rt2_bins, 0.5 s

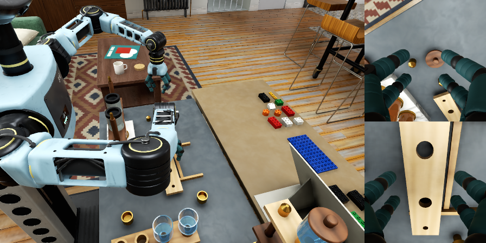R 417 -56 57, 0 0 -100, 100 1 0, 71, tips 19 -44 131, 19 44 131, -19 43 131, -19 -44 131. L 452 282 151, 0 0 -100, 89 -46 0, 38, tips 18 27 131, 19 -27 131, -19 -27 131, -19 28 131. Base. Camera 324 -601 731, 20 72 -67, 97 -25 2

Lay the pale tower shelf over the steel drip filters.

0 128 129 117 128 128 128 92 128 128 128 128 128 128 128 128 128 128 128 128 128 128 128 128 128 128 167 128 128 128 128 128 128 128 128 128 128 128 128 128 128 128
